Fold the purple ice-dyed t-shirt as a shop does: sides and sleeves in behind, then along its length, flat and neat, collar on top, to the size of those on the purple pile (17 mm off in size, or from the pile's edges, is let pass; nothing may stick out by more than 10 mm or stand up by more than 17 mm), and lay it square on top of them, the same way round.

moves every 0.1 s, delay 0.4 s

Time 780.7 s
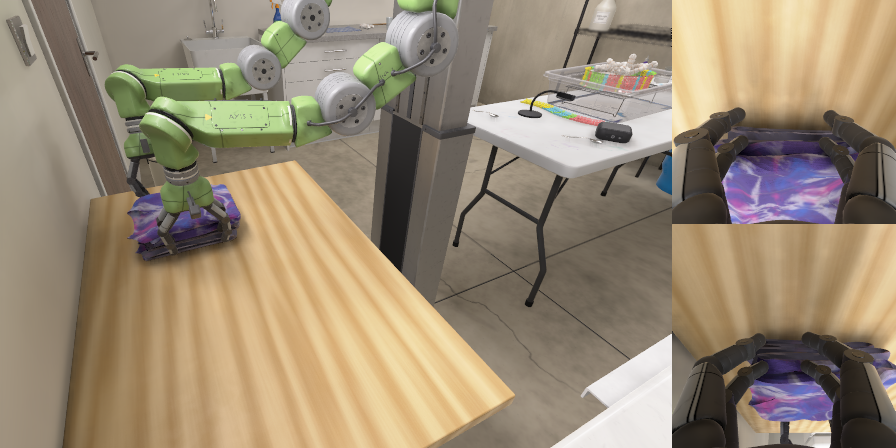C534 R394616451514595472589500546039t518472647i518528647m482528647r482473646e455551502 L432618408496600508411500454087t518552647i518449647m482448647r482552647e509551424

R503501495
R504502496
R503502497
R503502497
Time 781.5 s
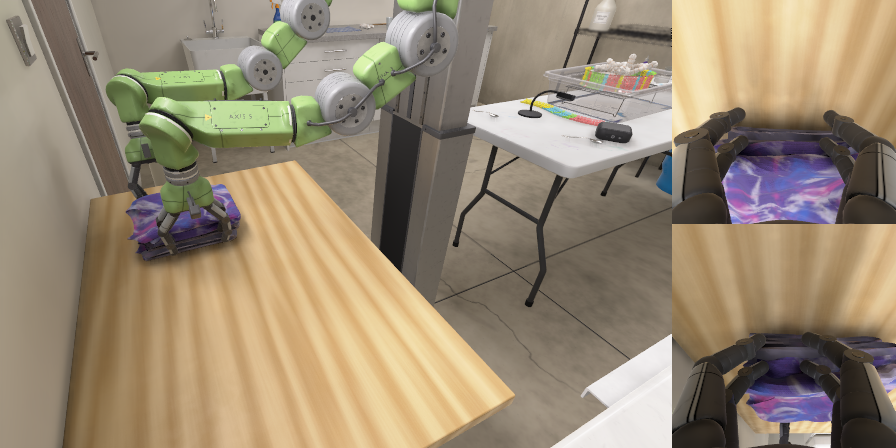C534 R396617448514595472589500546039t518472647i518528647m482527647r482473646e456551501 L432618408496600508411500454087t518552647i518449647m482448647r482552646e509551424

Lr500499501
Rr500498501
hold
Rr500497501
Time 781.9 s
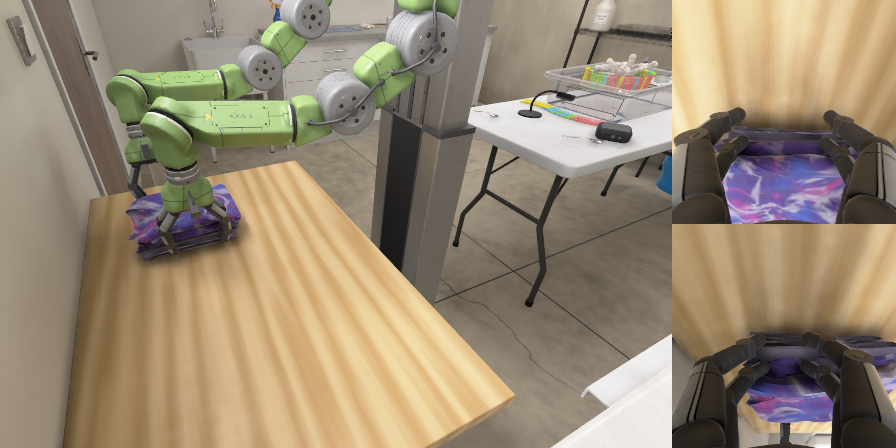C534 R396617447514595472589501546039t518472647i518528647m482527646r482474646e456551500 L432618408496600508411500454087t518552647i518449647m482448647r482552646e509551424

Lr500499500
hold
R503505500r500496501
hold
R503502500m500500501
R503500500m500500501r500496501
R502498500
R501496501
R500495503
R499496505r500500501
R498497506r500502500
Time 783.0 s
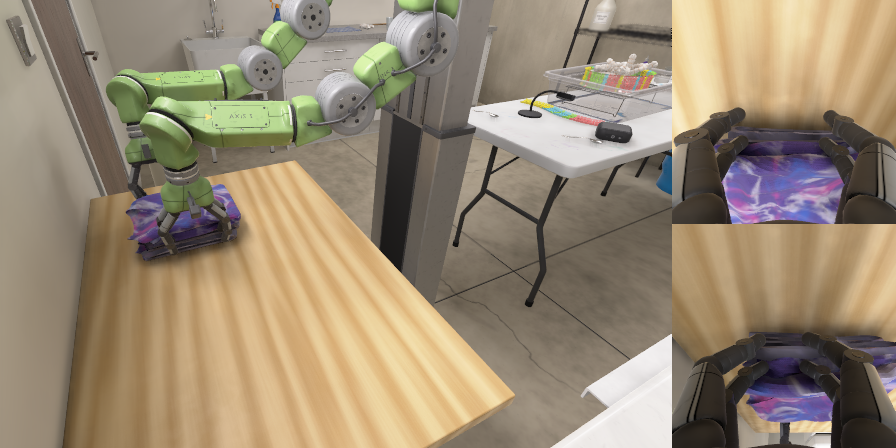C534 R396617447514595472589500546039t518472647i518528647m482526646r482473646e456551500 L432618408496600508411500453087t518552647i518449647m482448647r482552647e509551424

R498497506
R497497507r500502499 Lr500500499
R497497508
R497497508
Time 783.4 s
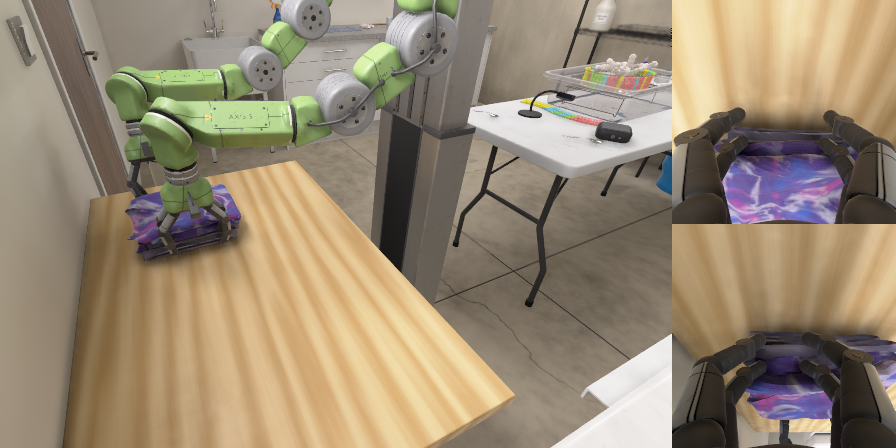C534 R396616448514595472589500546039t518472647i518528647m482527647r482470647e456552501 L432618408496600508411500454087t518552647i518449647m482448647r482551647e509551424

R498496507
R498495506501500500500
R499493504503500501500 Lr500500501
R500492503504500502500
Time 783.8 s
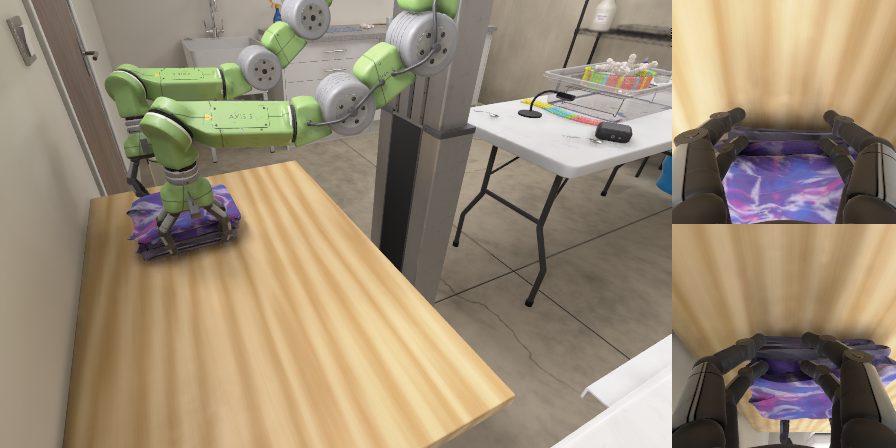C534 R394615451514595472589500546039t518472647i518528647m482527647r482473647e455551502 L432618408496600508411500454087t518552647i518449647m482448647r482552646e509551424

R501490501504500502500
R502489500504500502500
R502488498504500502500
R503488496505500502500
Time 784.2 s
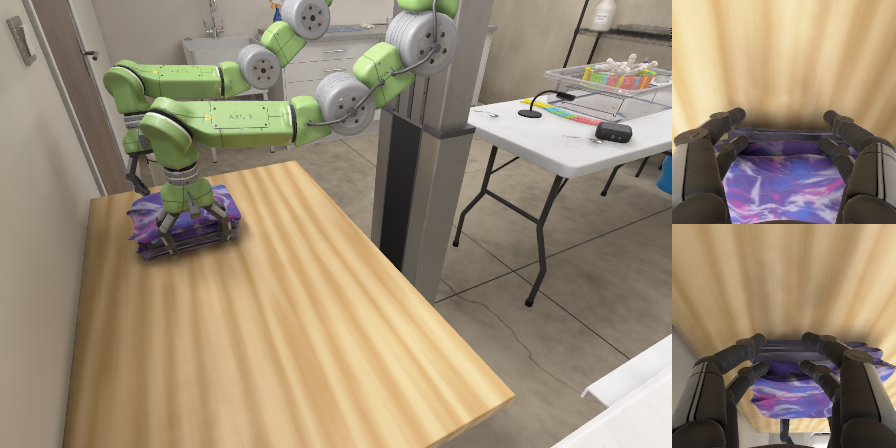C534 R393613453514596474589500546039t518472647i518528647m482527647r482473647e455551502 L432618408496600508411500454087t518552647i518449647m482448647r482552646e509551424

R504488494505500503500
R506489492506500503500
R506489490506500503500 Lr500501500
R506490489506500502500
